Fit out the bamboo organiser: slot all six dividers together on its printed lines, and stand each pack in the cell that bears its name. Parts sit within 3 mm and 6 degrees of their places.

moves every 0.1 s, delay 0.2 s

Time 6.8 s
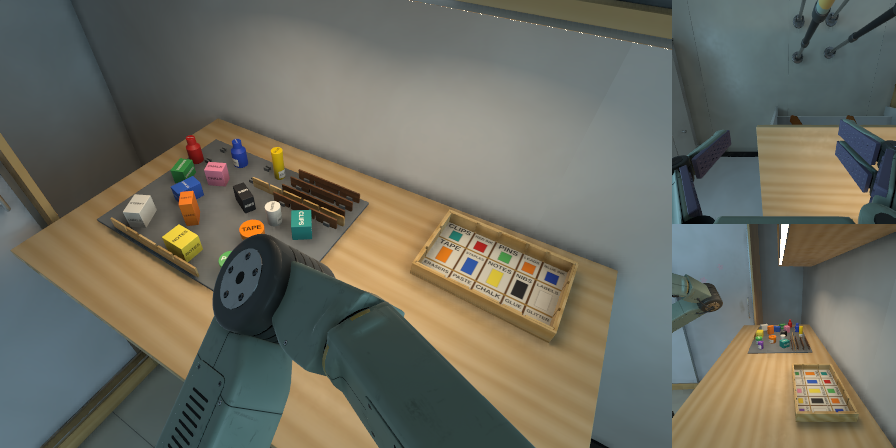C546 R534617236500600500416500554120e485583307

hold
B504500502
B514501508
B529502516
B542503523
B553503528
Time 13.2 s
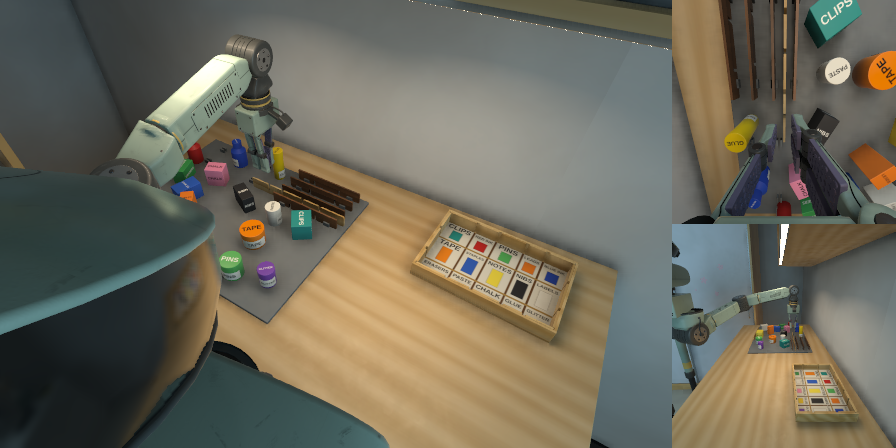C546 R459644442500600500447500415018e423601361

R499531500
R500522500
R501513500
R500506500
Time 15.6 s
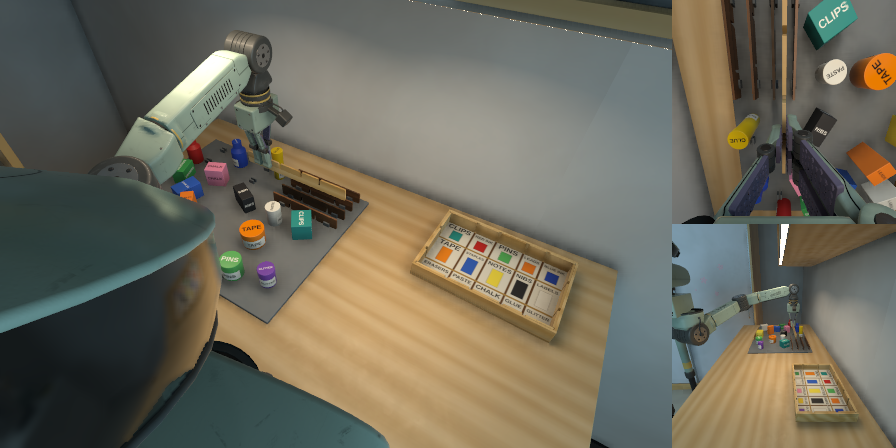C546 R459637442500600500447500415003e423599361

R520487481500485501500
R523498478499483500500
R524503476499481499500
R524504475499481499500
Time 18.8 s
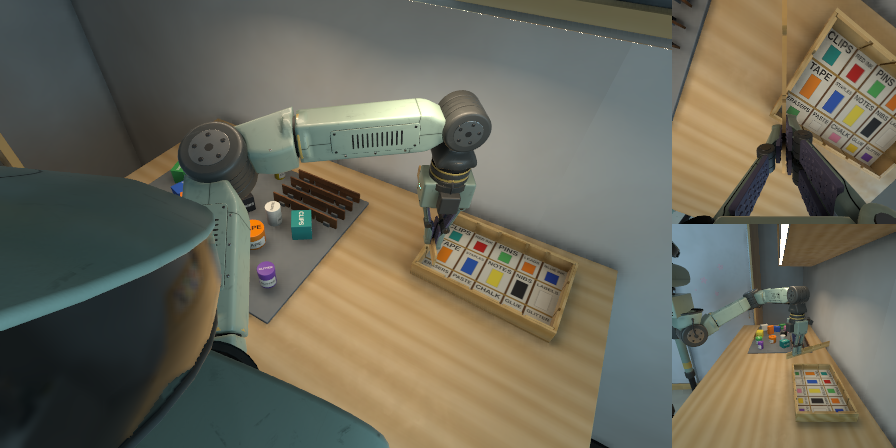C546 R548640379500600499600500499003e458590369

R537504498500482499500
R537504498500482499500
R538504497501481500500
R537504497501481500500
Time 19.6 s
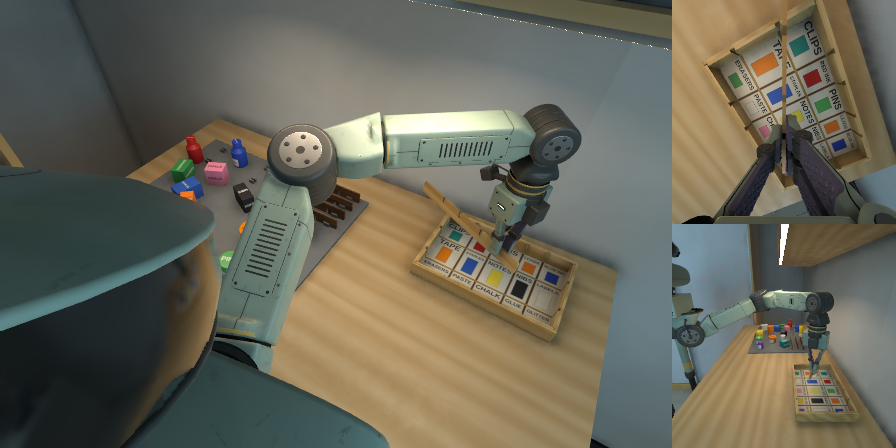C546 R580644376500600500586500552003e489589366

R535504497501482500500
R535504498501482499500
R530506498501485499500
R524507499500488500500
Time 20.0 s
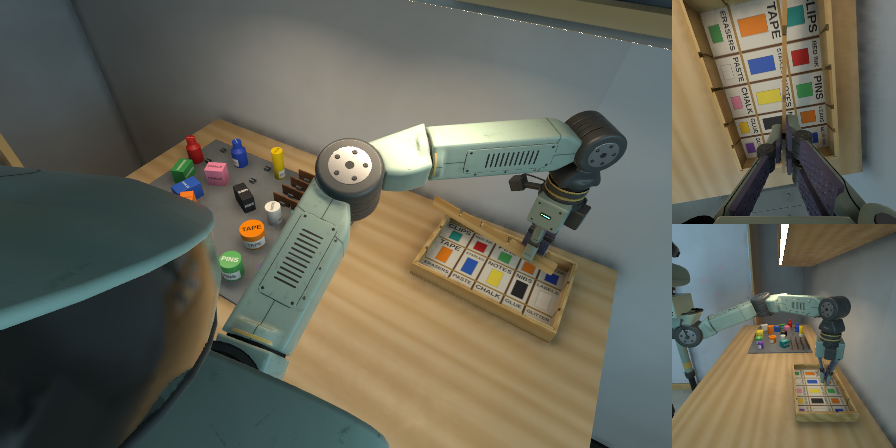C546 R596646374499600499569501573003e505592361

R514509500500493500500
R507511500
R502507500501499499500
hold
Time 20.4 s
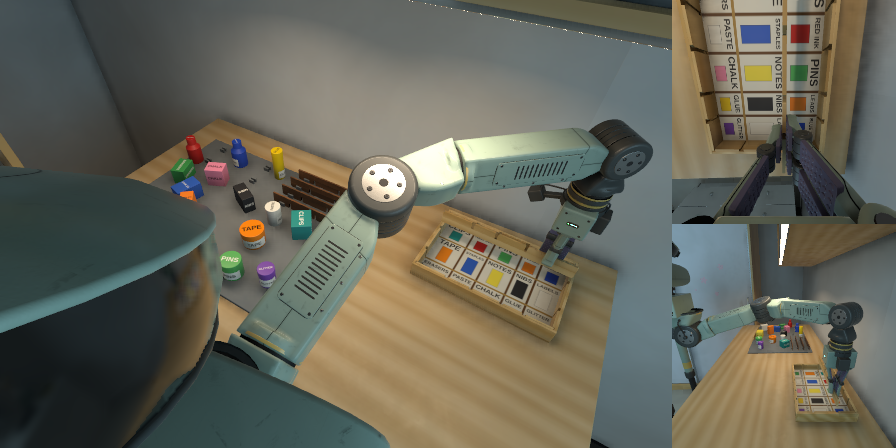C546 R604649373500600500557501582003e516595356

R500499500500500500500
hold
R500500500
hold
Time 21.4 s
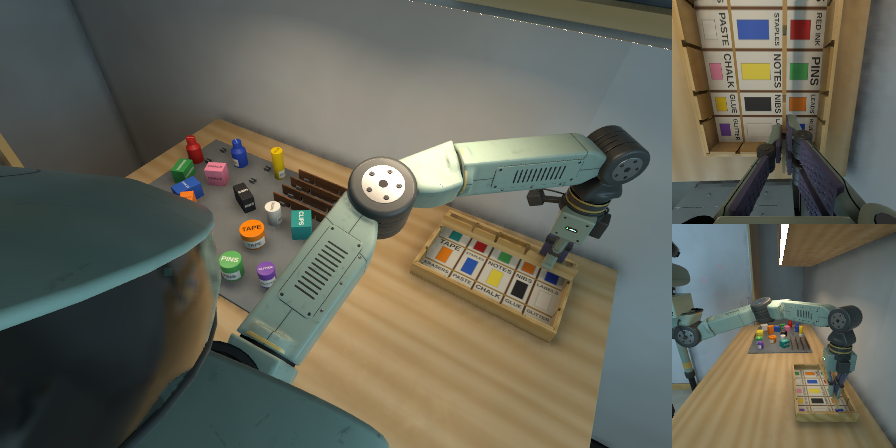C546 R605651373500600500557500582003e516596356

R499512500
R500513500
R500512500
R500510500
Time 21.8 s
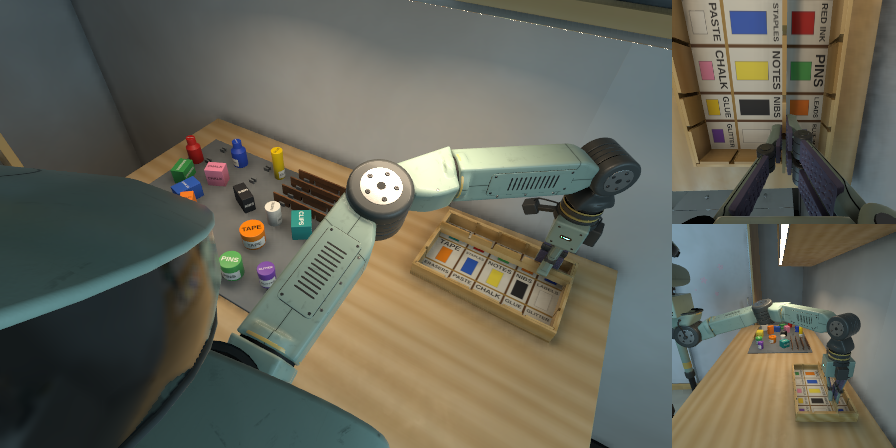C546 R604657373500600500557500582003e515598357

R500507500
R500504500
R500502500
hold
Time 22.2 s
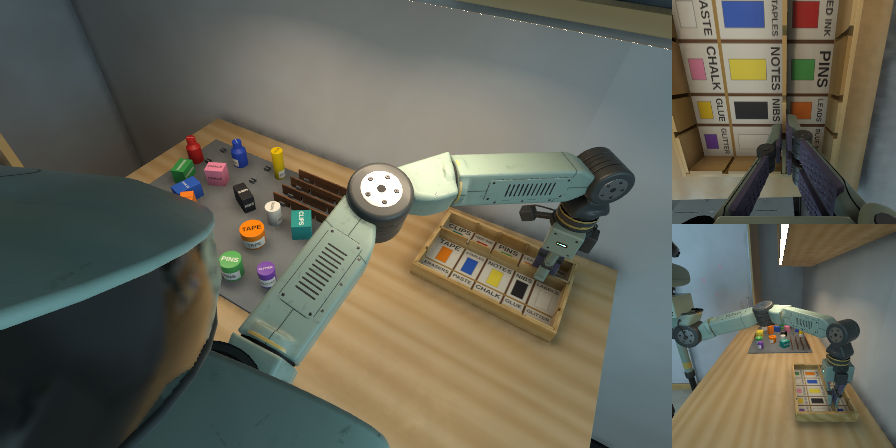C546 R604661373500600500557500582003e515600358

hold
R500501500500500500510
hold
hold
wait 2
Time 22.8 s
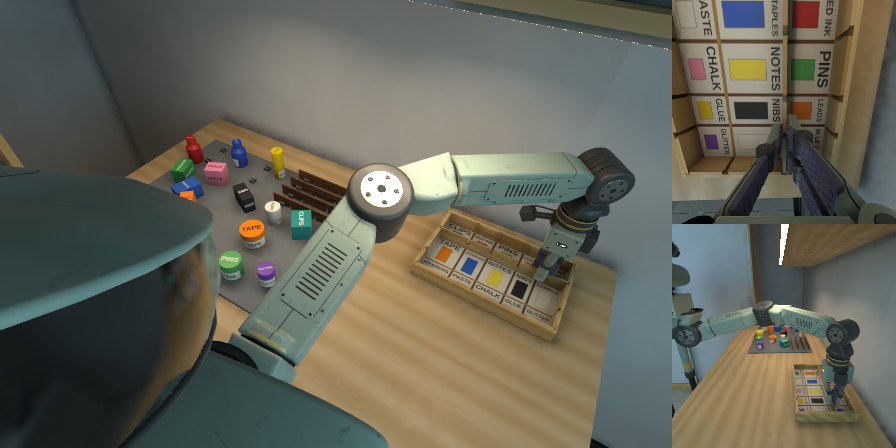C546 R604661373500600500557500582008e515600358

hold
R500500500
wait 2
R500490500
R499478500
R492468500
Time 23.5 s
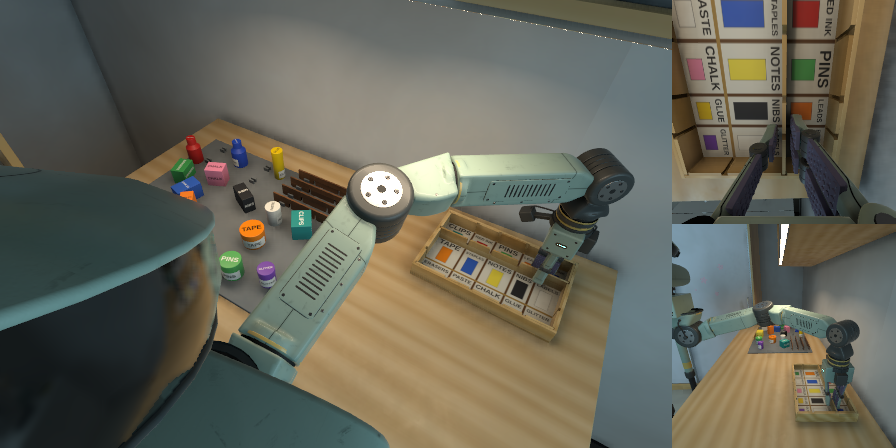C546 R604661373500600500557500582016e515600358

R482464501500500500503
R466470503
R453481504
R445492505
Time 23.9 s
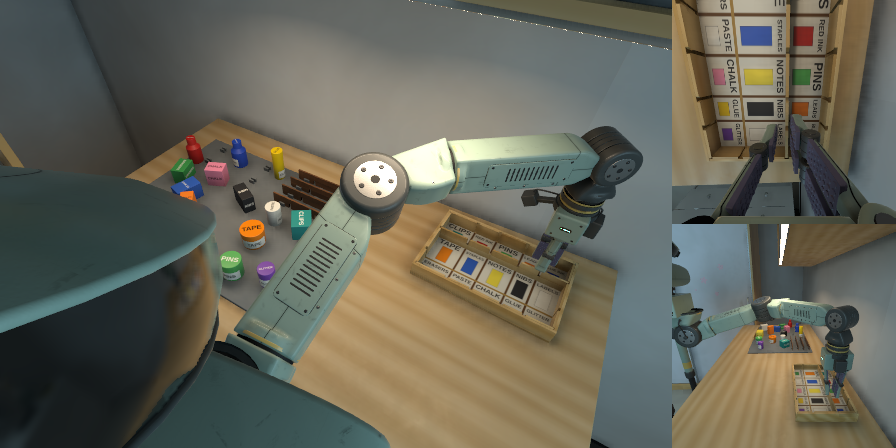C546 R601649373500600500557500582016e512594358

R444499504e444499517
R443501504499499501500e443507516
R444501504e445504510
R444500504e446499504
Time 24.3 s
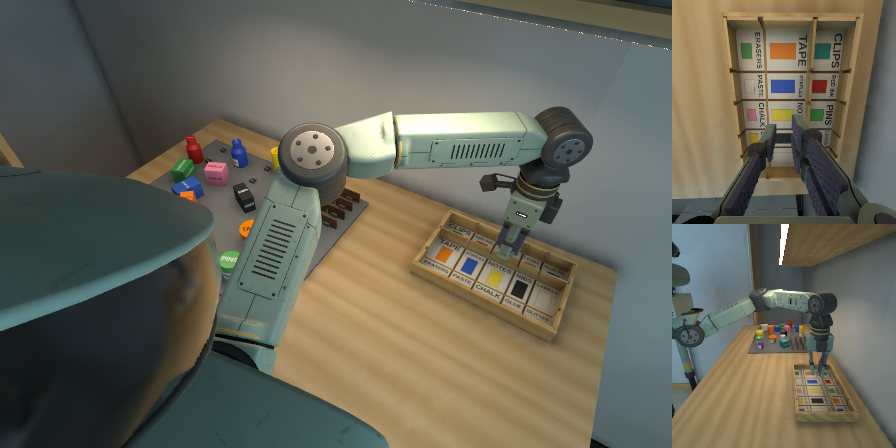C546 R579644376501600501557499582019e489588366

R443501504
R444501504
R443501505
R443501504
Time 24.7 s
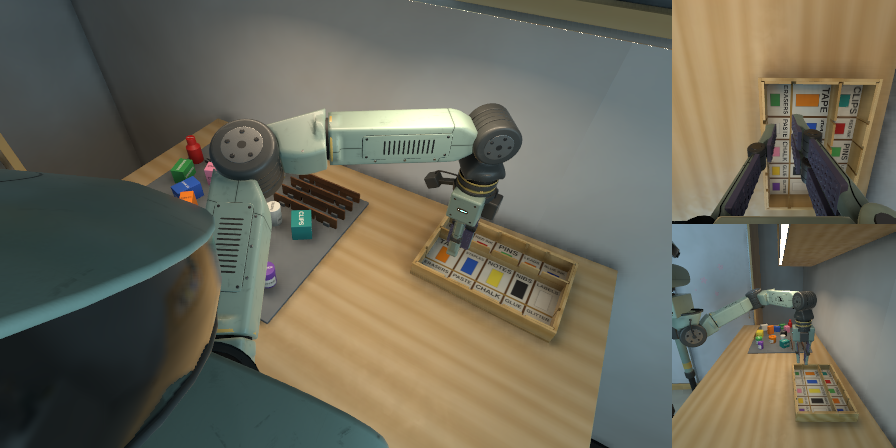C546 R556644378501600501556499583019e466589369

R443501504
R444501504e449505485
R445500504e451506482
R442501505499499501500e453507479
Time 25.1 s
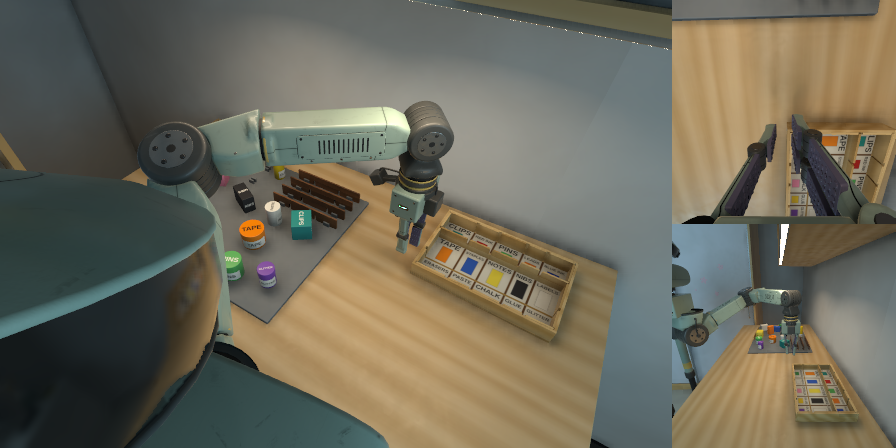C546 R531645381500600501556499583019e442588365

R443501505e454508476
R444501504
R444501504
R444501504500500500500
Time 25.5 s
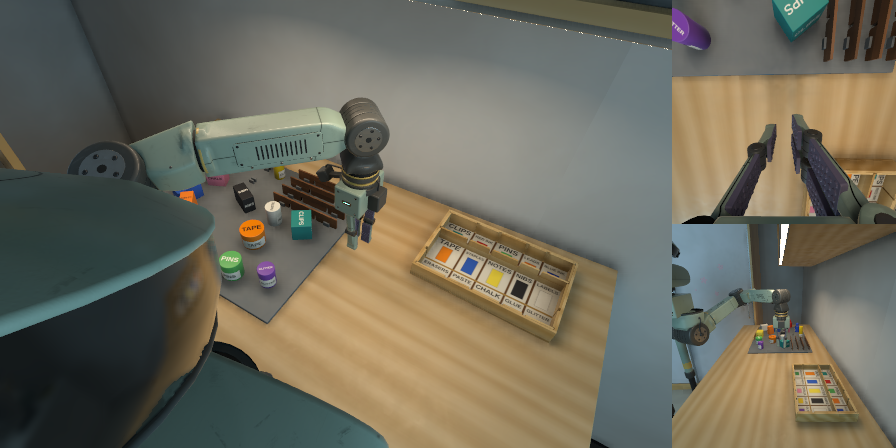C546 R508645383500600500556500583019e422591357

R443501504
R445500504
R444500504500499501500e472502465
R444501504
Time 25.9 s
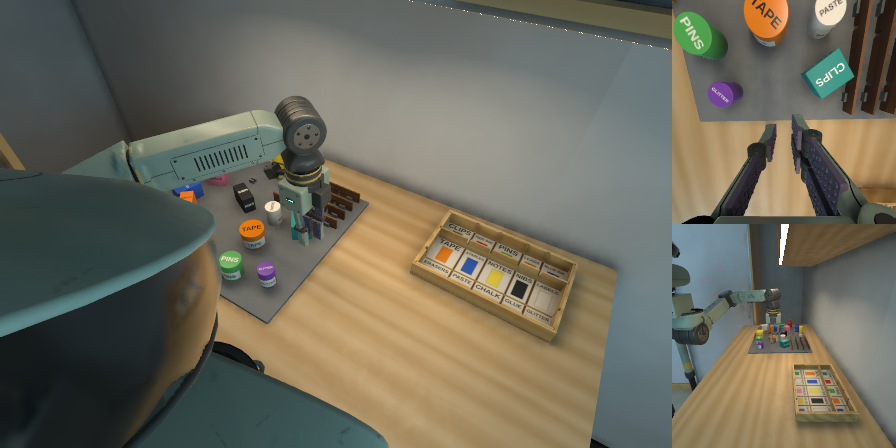C546 R484645386501600500555499583019e404595344

R444501504
R444501505
R444500505
R443501504
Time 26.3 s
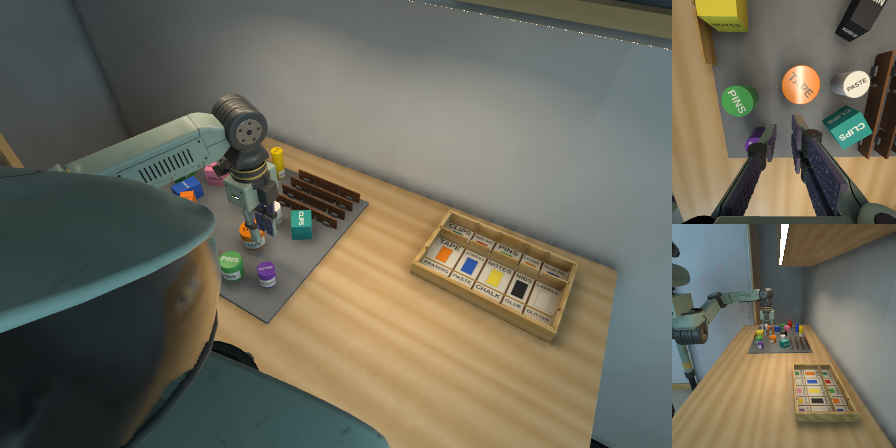C546 R460645388500600500555500584019e392597329

R444501504
R444501504
R445500504e493501479
R445500504
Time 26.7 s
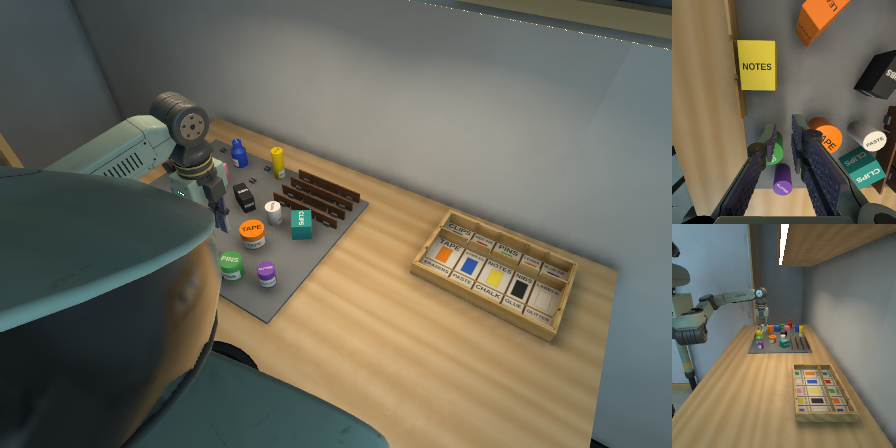C546 R436646391501600500555500584019e385601317

R445501504500499501500
R451503504
R460505503
R474508502
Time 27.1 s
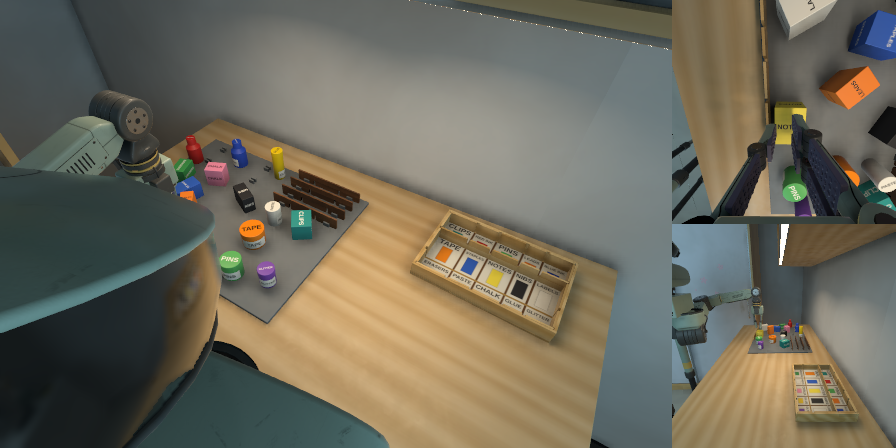C546 R412646393500600500554500584019e382602310

R489509501
R497507501
hold
R500500500
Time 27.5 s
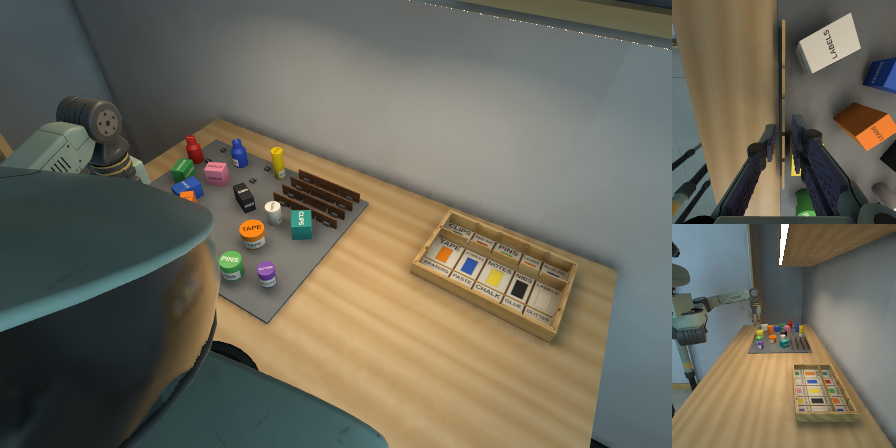C546 R400649394500600500554500584019e381604308

hold
hold
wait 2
R500507500
R499515500
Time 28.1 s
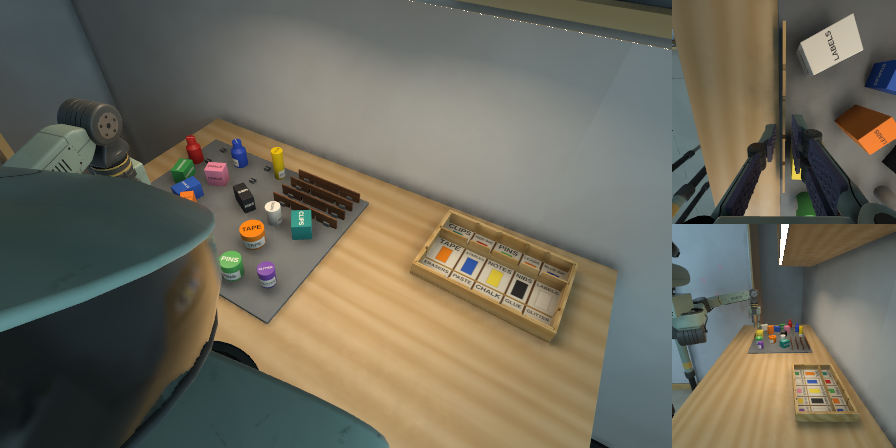C546 R400649394500600500554500584019e381605308

R499522500
R500523500
R500518500
R500512500
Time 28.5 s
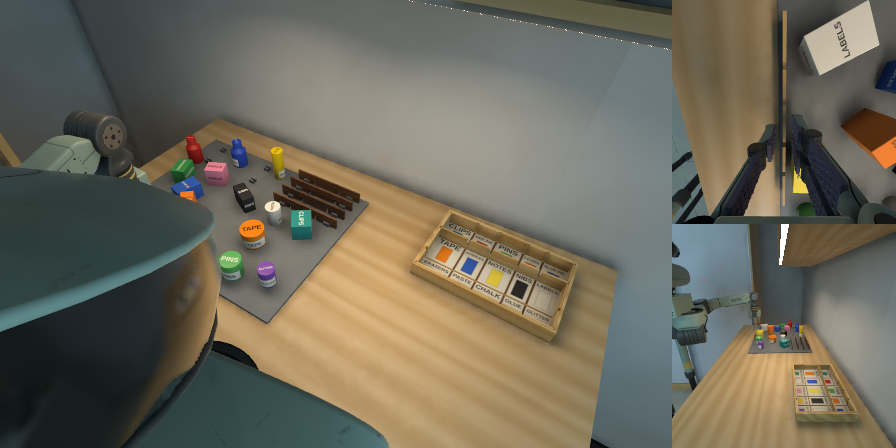C546 R400656394500600500554500584019e380607307

hold
R500501500
hold
R500500500500500500481
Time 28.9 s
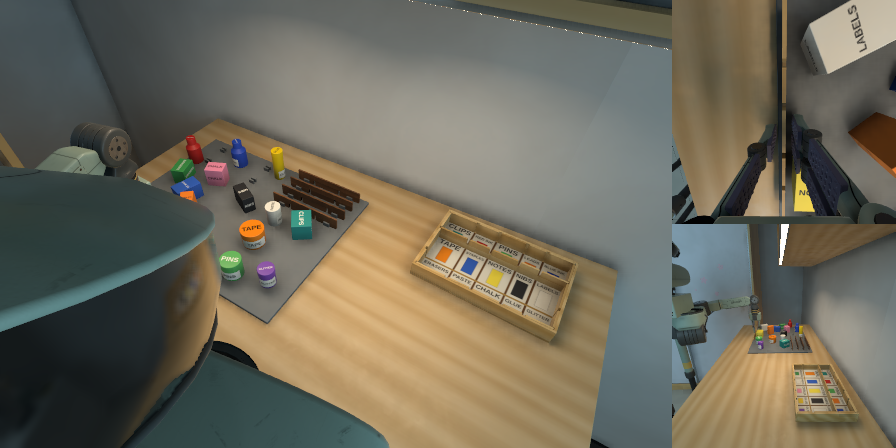C546 R400661394500600500554500584019e380610307

hold
hold
hold
hold
hold
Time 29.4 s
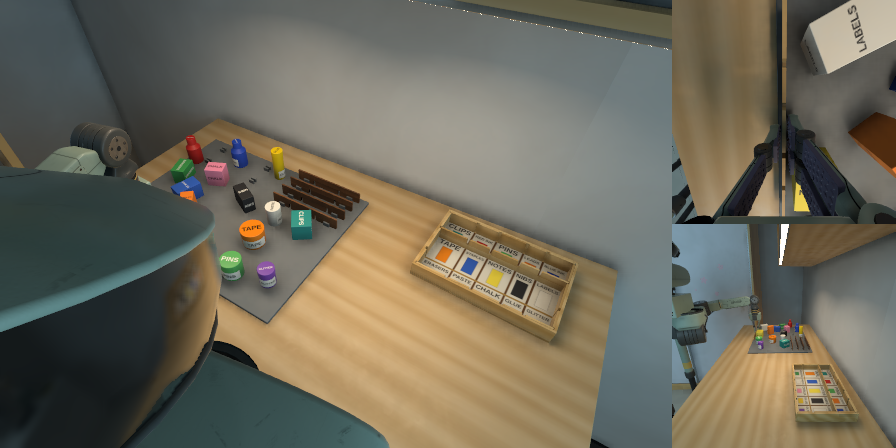C546 R400661394500600500554500584004e380610307

hold
hold
hold
hold
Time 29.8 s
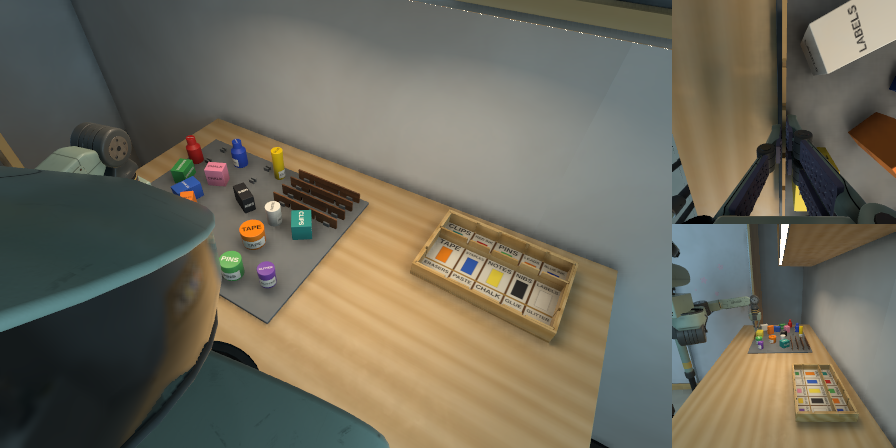C546 R400661394500600500554500584003e380610307

R500489500
R500477500
R500462500
R500452499e507471501
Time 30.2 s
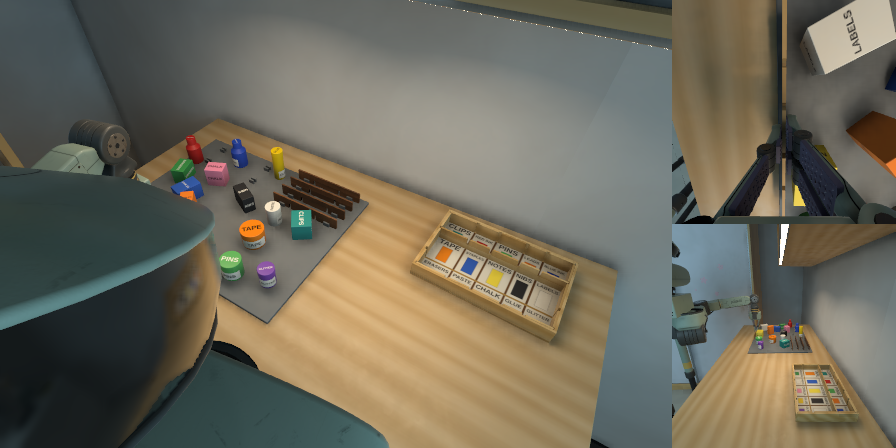C546 R400658395500600500554500584003e380609307

R503447499500502500500e511461502
R508451500500504499500e511466503
R518465499500509500500
R527479497500514500500
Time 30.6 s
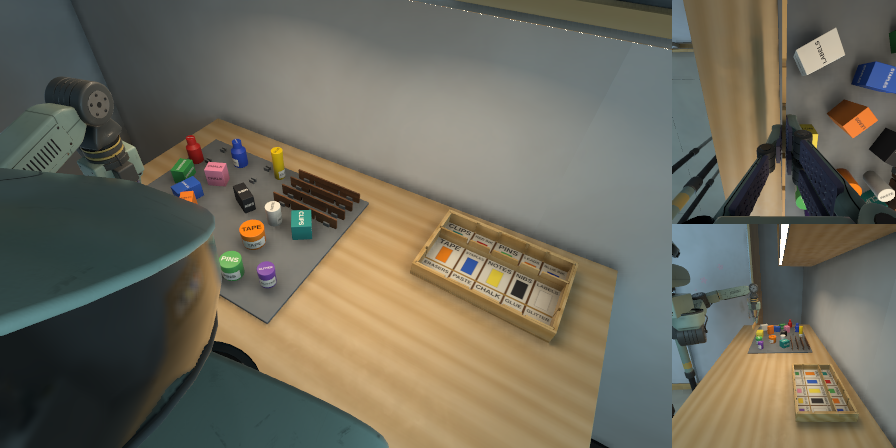C546 R400637394500600500556500583003e383597307

R534492496499517500500
R537500496499518500500
R537504496500519500500
R536504496500519499500
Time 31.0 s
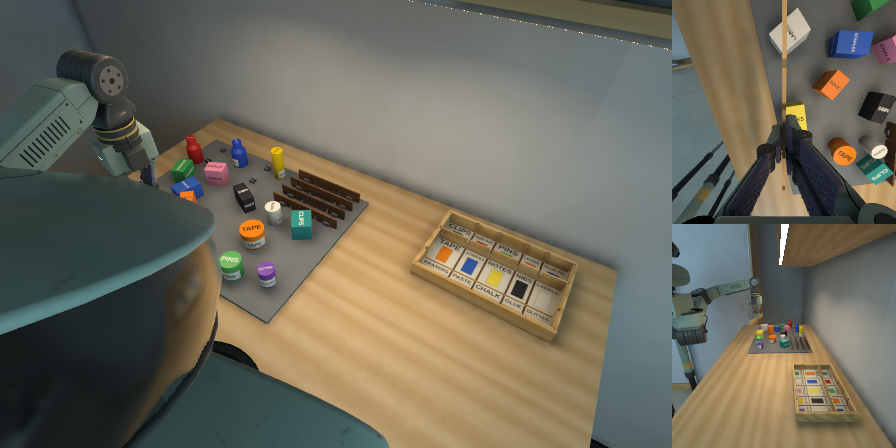C546 R412630393500600500572500570003e386591309

R537504496500519499500
R537504496500519499500
R537503496500519499500
R537503496499519500500
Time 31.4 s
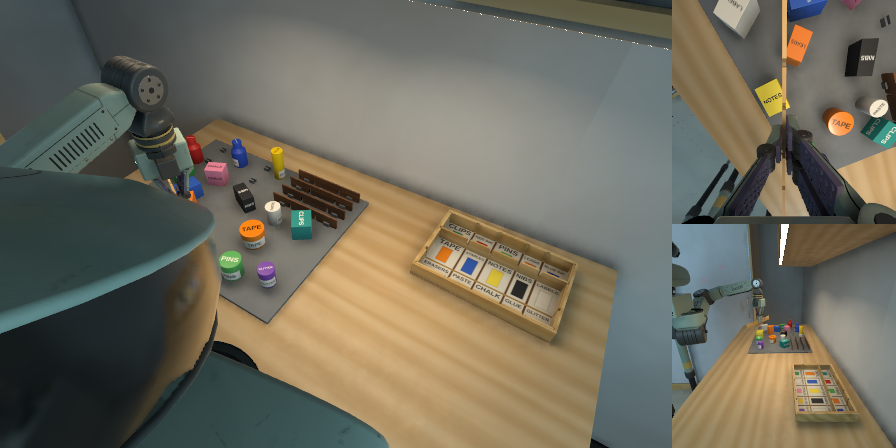C546 R428631390500600500588500548003e386592312

R537504497499519500500
R537504497500518500500
R536504496500518499500
R537504495500519499500
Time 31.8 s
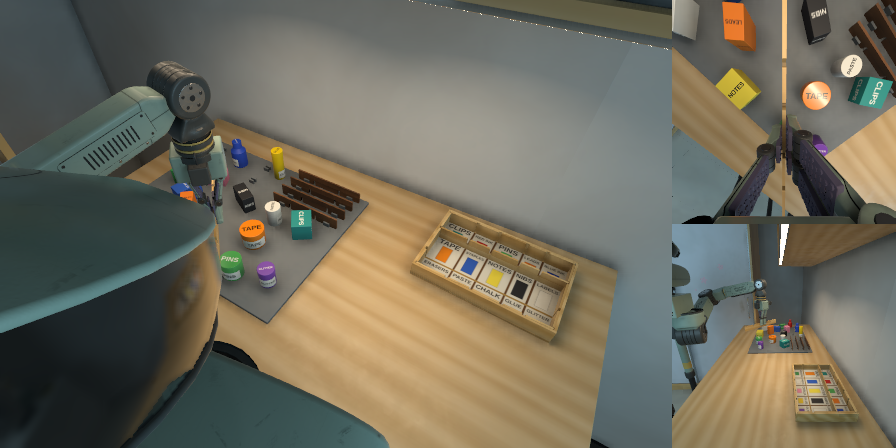C546 R444633388499600500598501521003e389593319

R537503496500519499500
R537503496500519500500
R536504496500518500500
R536504496500518500500e513505524
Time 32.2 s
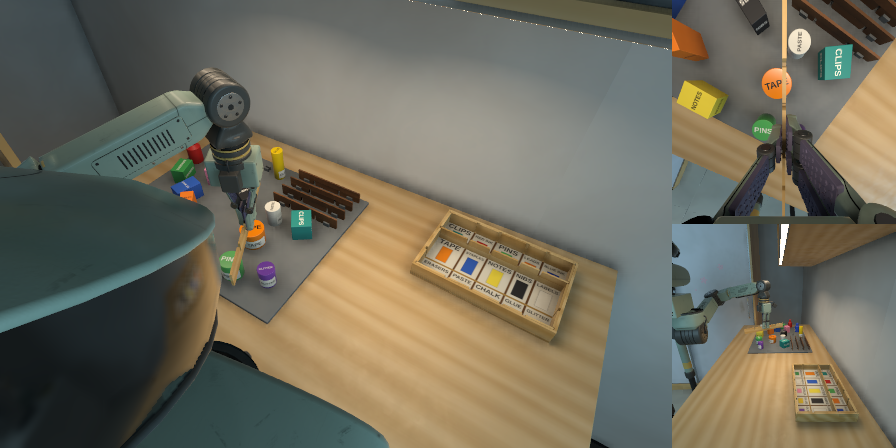C546 R459634386500600500600500493003e392593327

R536503496500518499500
R536503496500519499500
R537504496500519500500
R537504496500519500500
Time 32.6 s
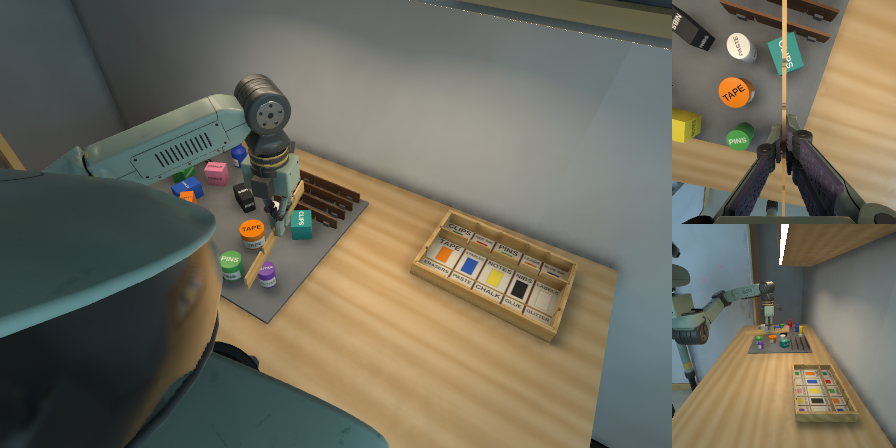C546 R475636384500600500594500467003e398595337

R537504496500519499500
R537503496500519499500
R536503497500518500500
R537504497500519500500
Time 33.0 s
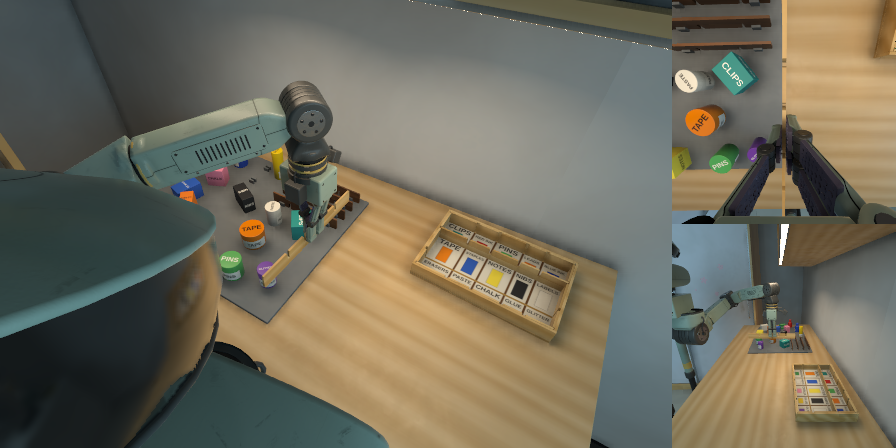C546 R491638381500600500581500441003e407595347

R537504496500519499500
R537504496500519499500
R536503496500518500500
R536503496500518500500
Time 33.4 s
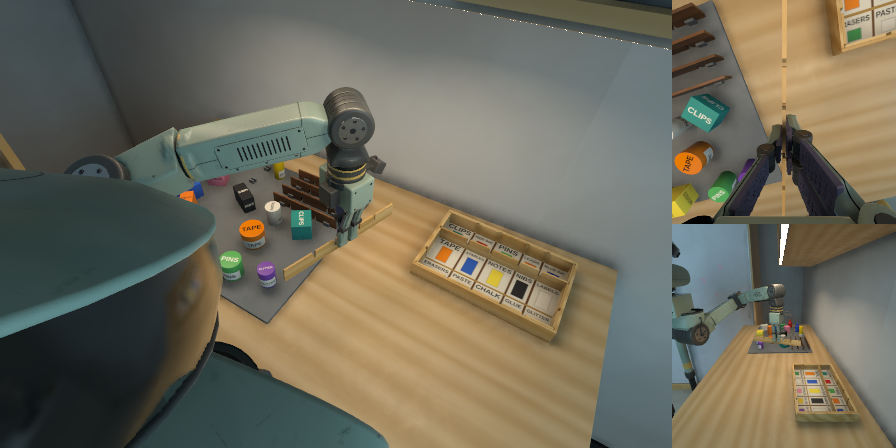C546 R506639379500600500562500421003e419596357

R537504496500518499500
R537504496500519499500
R536504496501519499500
R536503496501519500500
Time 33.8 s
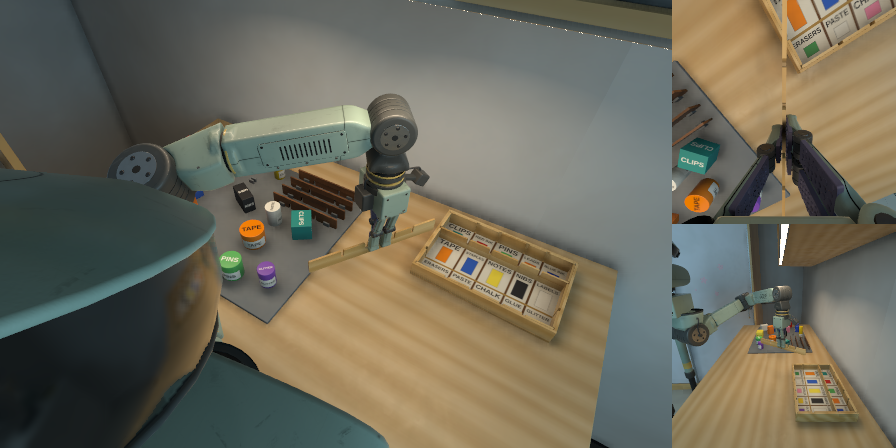C546 R522641377500600499538499408003e433596364

R536503496500518500500
R537503496500518499500
R536504496500518499500
R536504496500519499500
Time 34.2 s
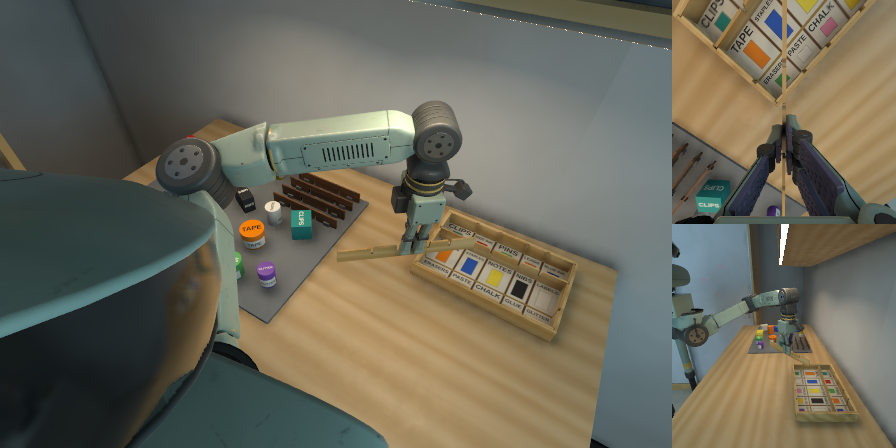C546 R538642375499600499511500401003e448597370

R536504496501519500500
R538503496501519499500
R537503496500518499500
R536504496500518499500
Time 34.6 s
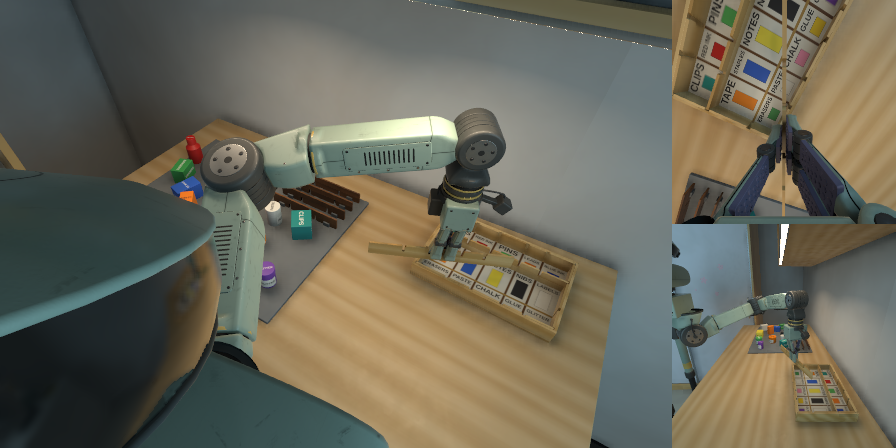C546 R553644373499600500482500402003e463599372

R536504496500518500500
R535504496501518500500
R529505497501515499500
R522506497501512499500
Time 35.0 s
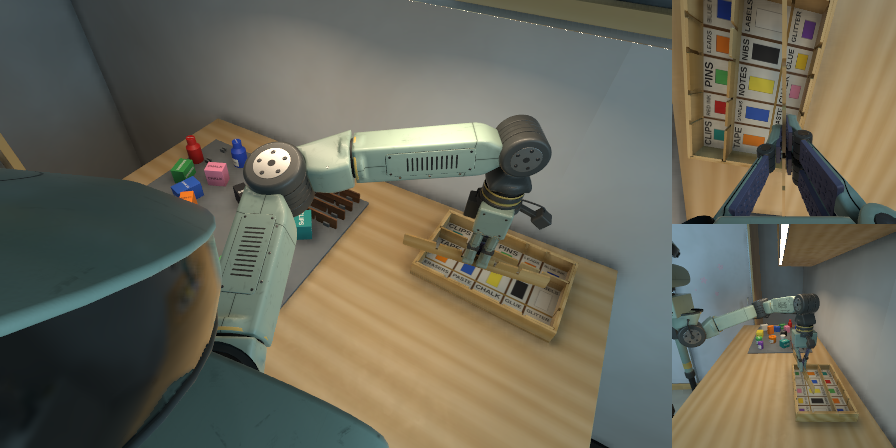C546 R569645371499600499457499410003e478601372

R514508498500507499500
R507510499500503500500
R502507500500501500500
hold
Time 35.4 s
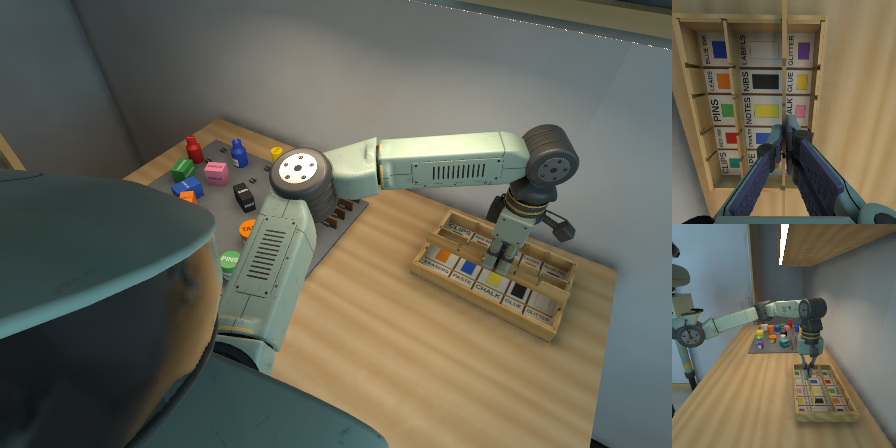C546 R577649369500600500444500417003e488603371

hold
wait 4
R500505500
R500510501
R500513501
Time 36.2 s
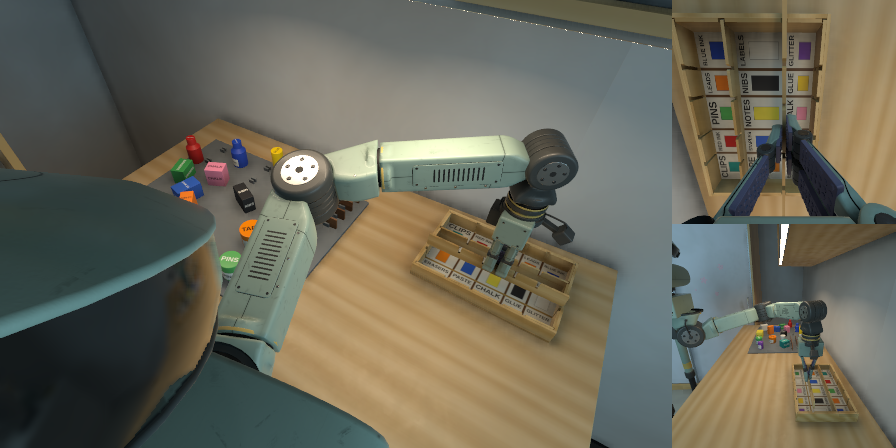C546 R578650369500600500443500418003e488603371

R500513500
R500513499
R500513500
R500511500
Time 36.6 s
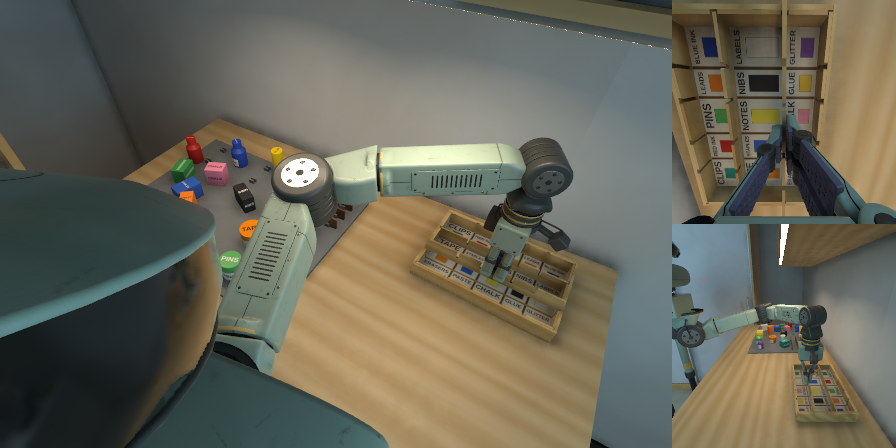C546 R578655369500600500443500418003e488606371

R500510500
R500507500
R500505500
hold
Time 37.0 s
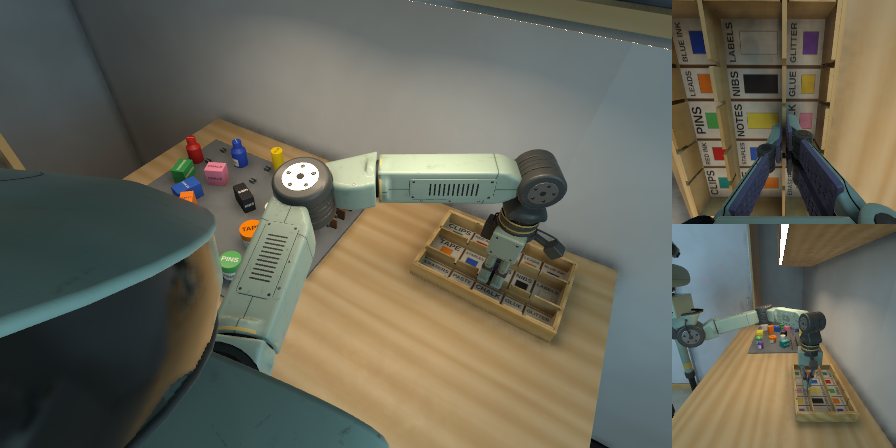C546 R578659369500600500443500418003e488608372

hold
R500501500500500500510
hold
hold
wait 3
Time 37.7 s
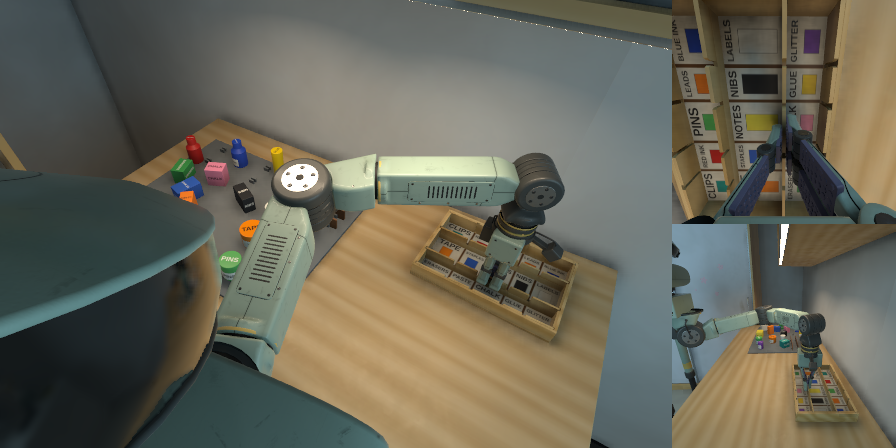C546 R578661369500600500443500418003e488609372

hold
hold
hold
hold
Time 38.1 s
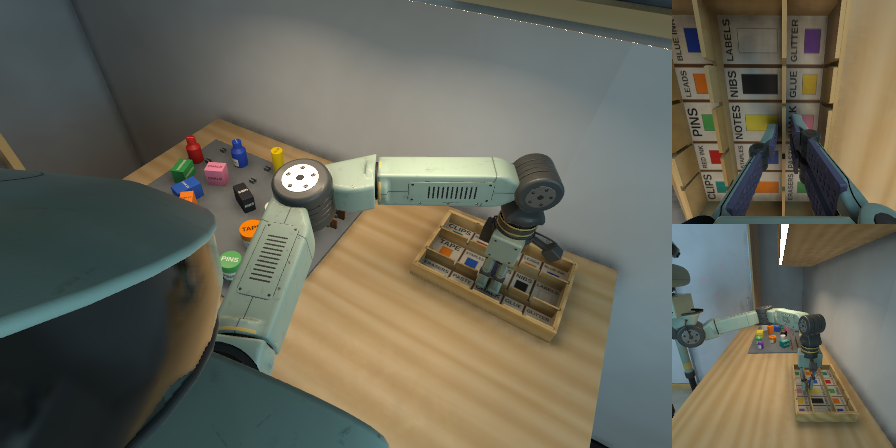C546 R578661369500600500443500418016e488609372

hold
R500490500e500500500
R499478501e501494499
R494468505e496486498
R486465510500500500503
R473472520
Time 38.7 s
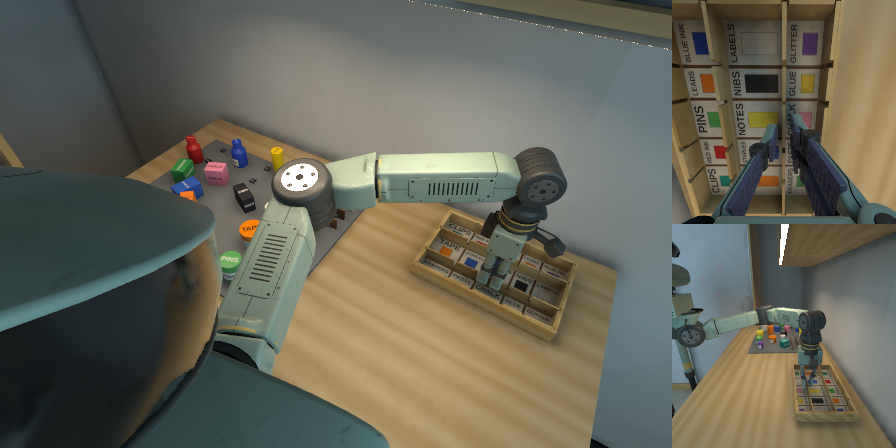C546 R577657370500600500443500418016e488608372

R462483528
R456493532500499500500
R455499533e460496501
R454502534e459489497
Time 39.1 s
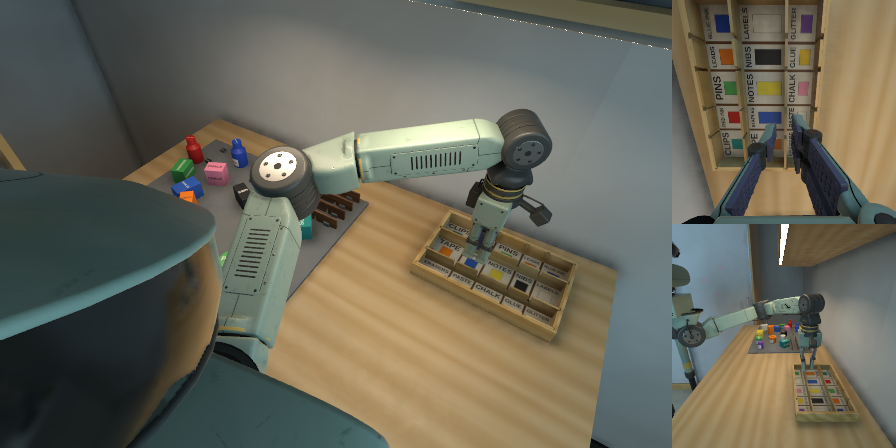C546 R567645378501600500443500418019e478603372

R454502534
R456502532
R455503533500499501500
R456502532
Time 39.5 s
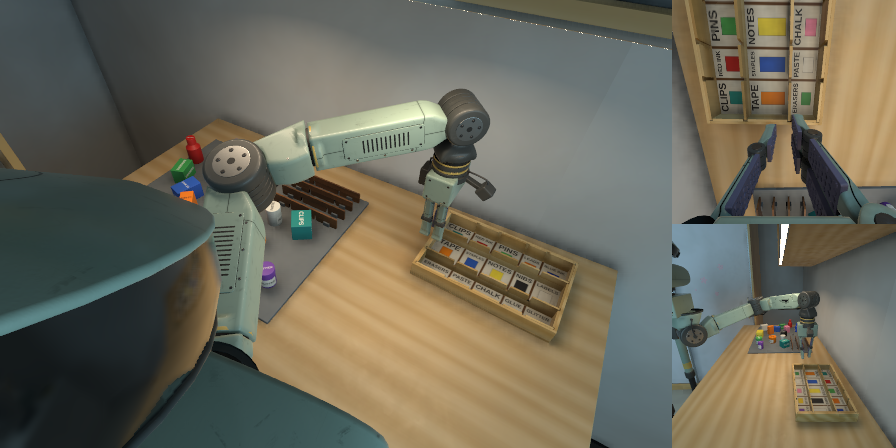C546 R548645392501600500444501417019e461600372

R454502534
R454502534500499500500
R455502533
R455502533
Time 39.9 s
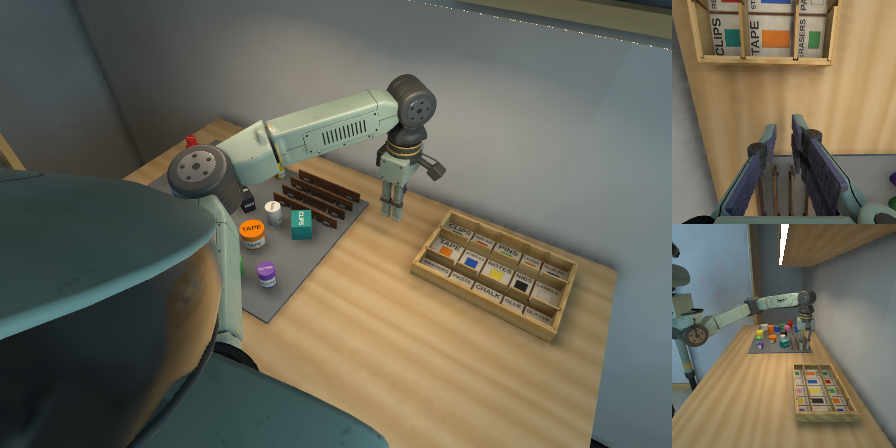C546 R529646407500600500445500417019e448602371

R455502533
R456502533
R456503533
R460504529500499501500
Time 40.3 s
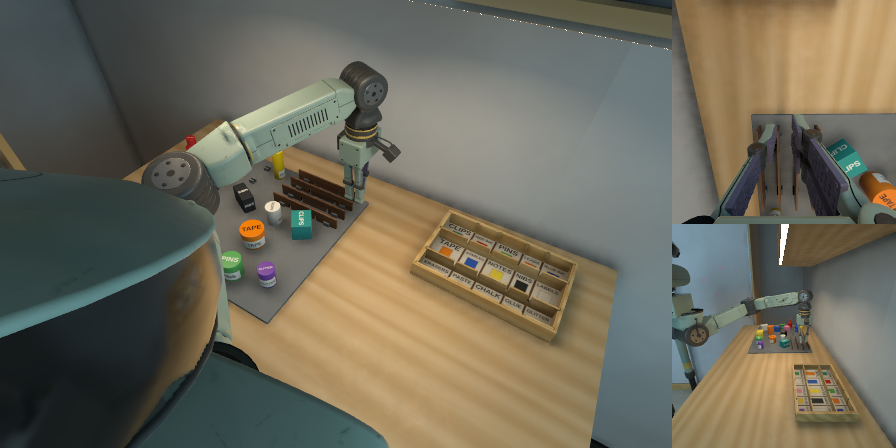C546 R511647422501600500445500416019e439604369

R467506523
R480508515
R490510508
R498507502501500500500
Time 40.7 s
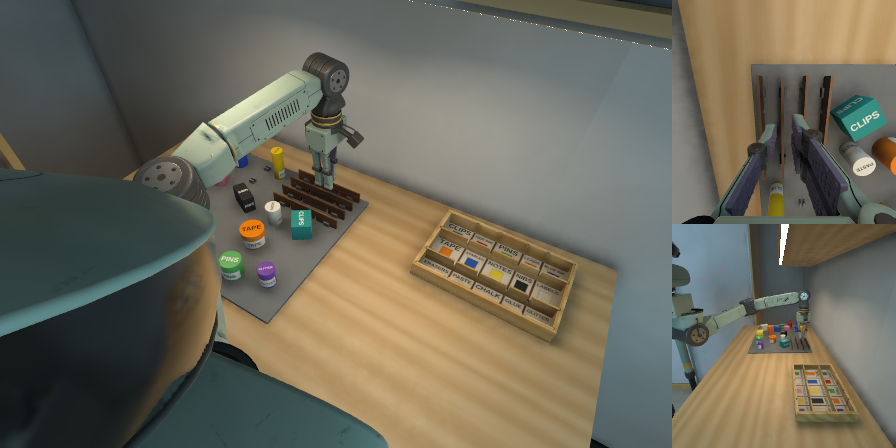C546 R494648435500600499446499416019e436605368

hold
hold
hold
hold
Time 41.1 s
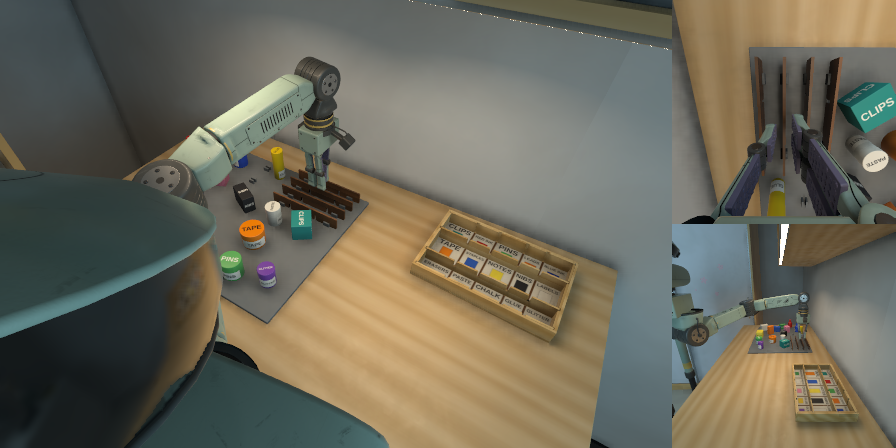C546 R492651437500600500446500416019e435606368

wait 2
R500506500
R499513500
R499519500
R500519500
